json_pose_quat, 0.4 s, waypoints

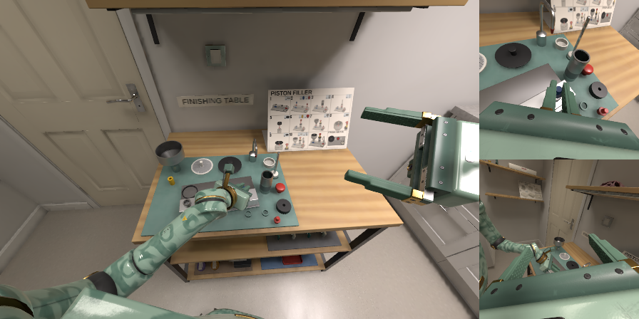R 377 -134 445, 30 95 -7, 89 -25 39, 110. L 491 73 109, 75 -28 -59, -35 -94 0, 12. Base. Camera 129 16 625, 69 14 -71, 20 -98 0
{"right": {"position": [0.377, -0.134, 0.445], "rotation": [0.287, -0.493, -0.542, -0.617], "gripper": 0.110}, "left": {"position": [0.491, 0.073, 0.109], "rotation": [0.080, 0.878, -0.161, 0.443], "gripper": 0.012}, "base": [0.000, 0.000, 0.000]}

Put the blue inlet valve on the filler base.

{"left": {"position": [0.493, 0.074, 0.094], "rotation": [0.081, 0.878, -0.161, 0.444], "gripper": 0.000}}
